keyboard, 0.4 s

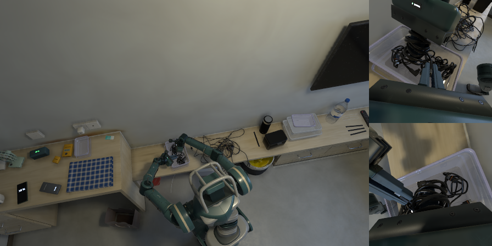R -212 1921 839, -41 90 -15, -15 10 98, 0. L -208 1903 784, 63 62 47, 60 0 -80, 7. Base. Camera 1998, -6 86 50, 100 7 0

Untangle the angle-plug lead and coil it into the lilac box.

R> f2 e1 l1 z20 L> x6
